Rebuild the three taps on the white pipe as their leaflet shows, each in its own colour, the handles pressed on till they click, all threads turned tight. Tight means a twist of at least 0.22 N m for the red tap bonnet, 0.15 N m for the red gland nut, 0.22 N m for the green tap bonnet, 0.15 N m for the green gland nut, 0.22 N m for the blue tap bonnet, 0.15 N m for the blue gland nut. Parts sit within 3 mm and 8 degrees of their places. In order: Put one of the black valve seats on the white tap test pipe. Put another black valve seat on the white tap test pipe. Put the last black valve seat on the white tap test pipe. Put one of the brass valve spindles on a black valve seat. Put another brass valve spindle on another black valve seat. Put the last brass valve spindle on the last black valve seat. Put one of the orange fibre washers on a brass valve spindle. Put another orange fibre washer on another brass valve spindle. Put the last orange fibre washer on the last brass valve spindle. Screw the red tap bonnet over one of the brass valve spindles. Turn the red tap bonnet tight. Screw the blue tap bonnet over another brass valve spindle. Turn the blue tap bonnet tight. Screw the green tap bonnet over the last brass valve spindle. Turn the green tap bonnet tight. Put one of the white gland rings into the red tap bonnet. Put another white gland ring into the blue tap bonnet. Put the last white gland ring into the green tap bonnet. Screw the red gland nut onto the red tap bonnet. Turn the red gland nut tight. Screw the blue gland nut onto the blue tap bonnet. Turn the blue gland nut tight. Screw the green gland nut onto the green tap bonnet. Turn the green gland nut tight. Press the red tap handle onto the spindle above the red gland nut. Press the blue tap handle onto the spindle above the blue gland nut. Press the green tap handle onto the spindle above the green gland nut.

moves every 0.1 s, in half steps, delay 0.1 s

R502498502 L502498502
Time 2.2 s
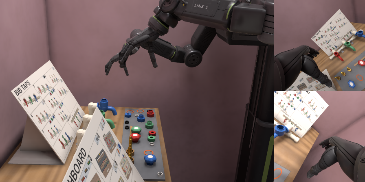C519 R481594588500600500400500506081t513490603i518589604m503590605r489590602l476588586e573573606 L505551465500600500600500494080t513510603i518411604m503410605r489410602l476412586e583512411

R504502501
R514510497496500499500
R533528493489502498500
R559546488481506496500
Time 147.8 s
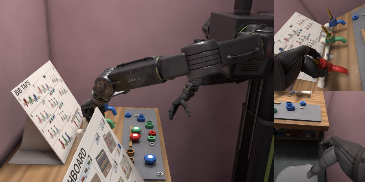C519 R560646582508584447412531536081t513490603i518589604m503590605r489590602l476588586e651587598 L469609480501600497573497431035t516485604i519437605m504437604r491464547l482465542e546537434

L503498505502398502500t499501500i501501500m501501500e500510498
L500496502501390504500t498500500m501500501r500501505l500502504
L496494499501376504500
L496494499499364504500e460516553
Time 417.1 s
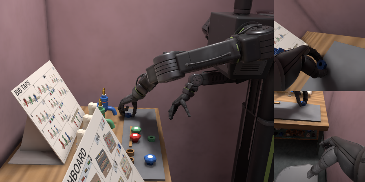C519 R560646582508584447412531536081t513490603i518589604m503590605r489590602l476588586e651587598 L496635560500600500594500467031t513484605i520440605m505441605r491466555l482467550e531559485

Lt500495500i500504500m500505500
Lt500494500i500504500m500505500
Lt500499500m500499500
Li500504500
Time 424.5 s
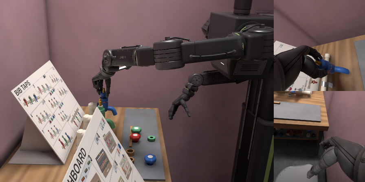C519 R560646582508584447412531536081t513490603i518589604m503590605r489590602l476588586e651587598 L469605545501600498570498428035t513486605i520438605m506438605r492465548l481466544e529544472

L496494501503356504500r500502503
L498494500501350504500
L500496498501366504500t500495500i499504500m500504500r500500503l500500502
L504498499498408502500t500497500i499505500m500505500
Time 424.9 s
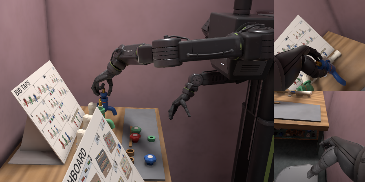C519 R560646582508584447412531536081t513490603i518589604m503590605r489590602l476588586e651587598 L468605546501600500600499497034t513484605i520438605m505437605r492467553l482467548e528545480

L505498497t501499500m500505500
L505498497i500505500m500505500
Li500504500m500505500
Li500505500m500505500
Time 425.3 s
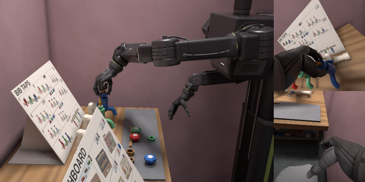C519 R560647582508584446412531536081t513490603i518589604m503590605r489590602l476588586e651587598 L469604546500600500593500536028t512484605i520443605m505443605r492467555l482467550e528546488

Lt500494499i500502499m500502499
Lt501486497i499504498m500504497r500499498l500500498
Lt501480495i499507497m500507496r500500497
L504498499500524500500i499508498m500508497l501500498e498490480
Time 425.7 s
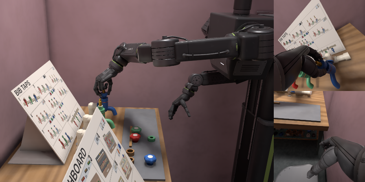C519 R560647582508584447412531536081t513490603i518589604m503590605r489590602l476588586e651587598 L469605545500600500593500537025t513482604i520444605m505444605r492466554l482467549e528546489

L502498500500570500500i499509498m500509497r500500498l501500498
L502498500500612500500r500500498
L502498498500636500500r500500498l500500498e504492405
L504498497502644500500t502483496r500500498l500500498
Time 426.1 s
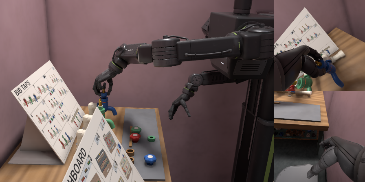C519 R560647582508584446412531536081t513490603i518589604m503590605r489590602l476588586e651587598 L469605546501600499600499499024t512481604i520445605m506444605r492466551l483467547e528545482

L504498497502642500500
L504498497502638502500i498510497r500500498l500500498
L502496498504634501500
L502498498504630501500
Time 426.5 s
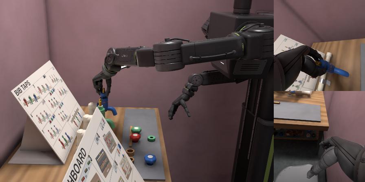C519 R560647582508584446412531536081t513490603i518589604m503590605r489590602l476588586e651586598 L469605546501600498569497428023t513480604i520444605m505443605r492467549l482467545e529545471

L502498498504620501500
L502498498504610501500t500484496r500499499l500499499
L504498497504600499500
L506498499504572499500
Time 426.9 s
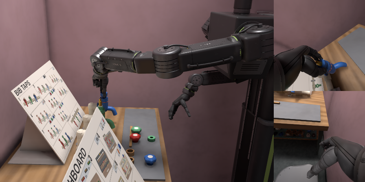C519 R560646582508584447412531536081t513490603i518589604m503590605r489590602l476588586e651586598 L469605546499600498510498401024t515480604i520443605m506444605r492466548l482466544e529552479

L506498499504542497500t498488497i499509498m499508498
Lt499495499i500504499m500503499
L504498497500502500500t501500500i500499500m500499500e497490505
L502498498498474500500t501501500i500498500
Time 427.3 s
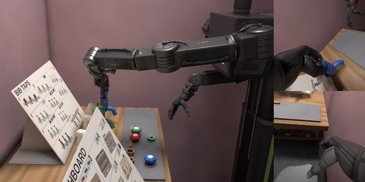C519 R560647582508584447412531536081t513490603i518589604m503590605r489590602l476588586e651586598 L469605546500600500485500401025t514481605i520443605m505443605r492466548l482466543e530551494

L501498496498444500500t501501500i500498500m500498500
L504498497500422500500t500502500i500498500m500498500
L504498497502404502500t500503500i499496500m500496500
L506498499502392502500e498450419
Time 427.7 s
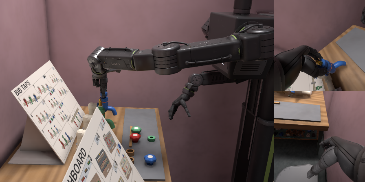C519 R560646582508584446412531536081t513490603i518589604m503590605r489590602l476588586e651587598 L468605545500600498515498401029t515482605i521440606m505441605r492466548l482466543e529550482

L506498501504384501500
L509498502504382501500t499500500m500499500r500500503l500501503e498440478
L507498503504382501500m500499500r500501503e498480500
L502498502504374501500t498500500r500501506l501502503
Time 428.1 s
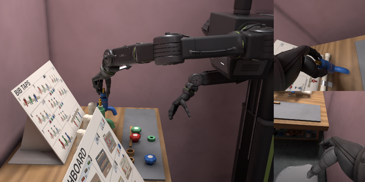C519 R560646582508584447412531536081t513490603i518589604m503590605r489590602l476588586e651587598 L469605545500600498565498424034t515484605i520437606m505438605r492466548l482466544e528541472

L498498500503362504500t498498500i500503500m500502500r499500506l501501505
L496494501503354504500t499495500i500506500m500505500
L498494500501352504500i500506500m500505500
L502496500499386504500t500495500i500506500m500505500e503526587
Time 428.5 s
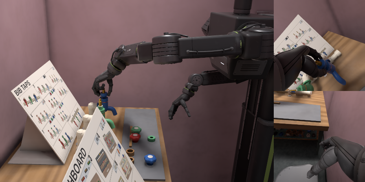C519 R560646582508584447412531536081t513490603i518589604m503590605r489590602l476588586e651587598 L469605545501600500600499497029t512483605i520441606m505441605r491466555l483468550e528542478

L504496499498432502500t501499500i500506500m500505500
Li500506500m500505500
Lt502494499i500503499m500502499
Lt503486497i499505498m500503498r500500498l500499499
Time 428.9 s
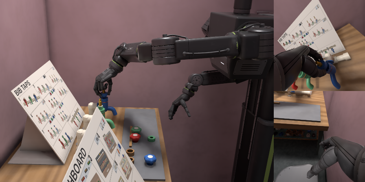C519 R560647582508584447412531536081t513490603i518589604m503590605r489590602l476588586e651587598 L468604545500600500593500536026t511484605i520445606m505445606r491466556l482468550e528545488

Lt503479495i499508497m500506497l500500498
Lt503478494i499510497m499508497r500500497
L502498500500502500500m499509497l501500498
L502498500500536500500i498511497r500500498l501500498
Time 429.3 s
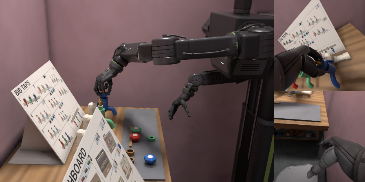C519 R560646582508584447412531536081t513490603i518589604m503590605r489590602l476588586e651587598 L469605545500600500593500536023t511481604i521444606m505445605r491466553l482467548e528545489

L502498500500582500500r500500498
L502498500500622500500r500500498l500500498e500494408
L504498499500640500500
L504498499502642500500r500500498l500500498
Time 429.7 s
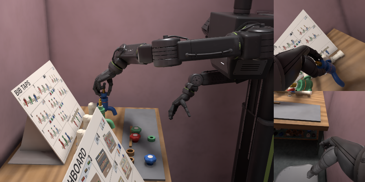C519 R560646582508584446412531536081t513490603i518589604m503590605r489590602l476588586e651587598 L469605546501600499600499493023t511480604i520444606m505445605r491466551l482467546e528545481

L504498499502638500500
L504498497502632502500
L502498498502630502500t503482495i499513496r500499498l500499499
L502498498504626501500
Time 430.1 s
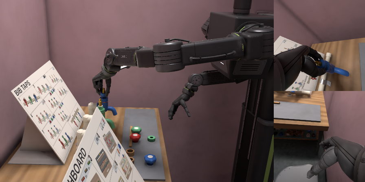C519 R560647582508584447412531536081t513490603i518589604m503590605r489590602l476588586e651586598 L469605546501600498573498431023t511480604i520443606m505444605r492466550l482467545e529546471

L504498497504618499500
L504498497504610499500
L505500497504596499500t500482495i497513496r500499499l500499499
L506498499504566499500
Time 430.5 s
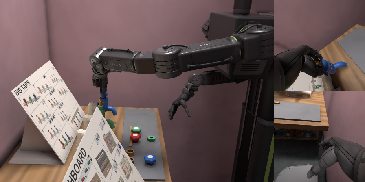C519 R560647582508584447412531536081t513490603i518589604m503590605r489590602l476588586e651586598 L469605546500600498515498401023t513480604i521443606m505445605r492466548l482466544e529552480

L508498498504536497500t499487497i498510497m500506497e502482569
L505498497t500496499i501503499m500502499r500501500l500501500
L503498495500498500500t501500500i501499500m500499500r500501501l500501501
L501498496498468500500t502501500i501498500m500499500
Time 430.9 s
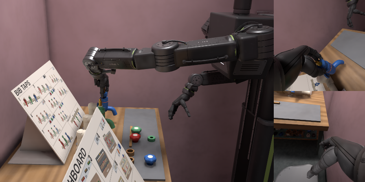C519 R560647582508584447412531536081t513490603i518589604m503590605r489590602l476588586e651587598 L469605546500600500485500401025t512480605i521443606m505444605r492465548l482466543e529550493

L502498498498440500500t501502500i500498500m500498500
L504498497500418500500t501502500i500498500m500498500
L504498497502400502500t500505500i500494500m500495500r500500501l501500501
L506498499502388502500t500503500i499495500r500500503l500500502e497446425
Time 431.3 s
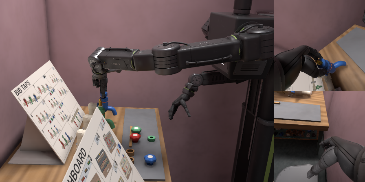C519 R560646582508584446412531536081t513490603i518589604m503590605r489590602l476588586e651587598 L468605545500600498518498402030t513483605i521439606m505441606r492466549l481466544e529550481

L508498500504382501500t500501500i499497499l500501503e497434454
L509500502504380501500t500499500i499501500e500458478
L507498503504376501500i500502500r500500502l500500501e499482504
L500498502504368501500l501500501
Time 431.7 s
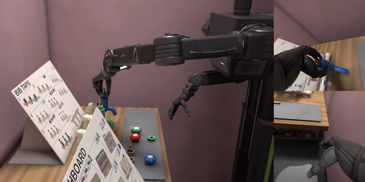C519 R560647582508584447412531536081t513490603i518589604m503590605r489590602l476588586e651587598 L469605545501600498574498433035t513484605i520436606m505437606r492466551l481467547e529542472

L498494502503358504500t499496500i500504500m501504500r500500504l501500503
L496496501501352504500t499495500i500507500m501506500
L500494500499360504500t500495500
L502496500499400504500t501500500i500507500m500506500e503526579
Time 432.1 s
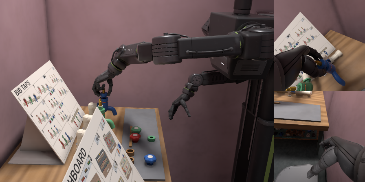C519 R560646582508584447412531536081t513490603i518589604m503590605r489590602l476588586e651587598 L469605545501600500600499504028t511482605i520442606m506441606r492466555l482467550e528542479

Lt502499500i500507500m500506500
L504500499498478500500i500503500m500506500
L504500499t502491498i499504498m500503498
Lt502483497i498506498m499505497r500500498l500500498
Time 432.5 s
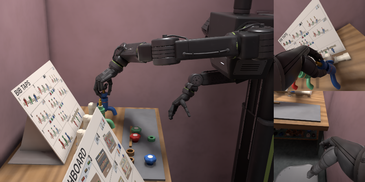C519 R560647582508584447412531536081t513490603i518589604m503590605r489590602l476588586e651587598 L468605545500600500593500536026t511484605i521446606m506445607r492466556l482467550e528545488

Lt502477494i498509497m499508496
Lt502479495i498510497m499509496r500500497
L502498498500528500500i498511497m500510496l501500498
L502498498500574500500r500500498
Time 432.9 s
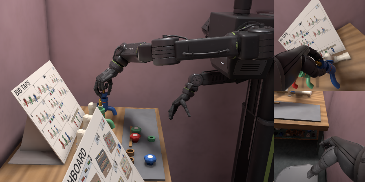C519 R560647582508584446412531536081t513490603i518589604m503590605r489590602l476588586e651587598 L469605546500600500593500536024t511481605i520445606m505444605r492466553l482467548e528546489

L504498497502616500500r500500498l501500498e499488404
L504498497502638500500
L505498497502644500500r500500498l500500498
L505498497502640500500
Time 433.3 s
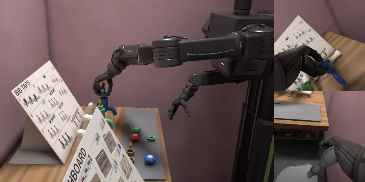C519 R560646582508584447412531536081t513490603i518589604m503590605r489590602l476588586e651587598 L469605546501600499597499477024t512481605i520445606m506444605r492466551l483467546e528544478

L504498497502634500500t500481494i499512496r500500498l500500498
L502498498502630502500
L501498496504628501500
L501498496504620501500t500482495m499512496r500499498l500499499
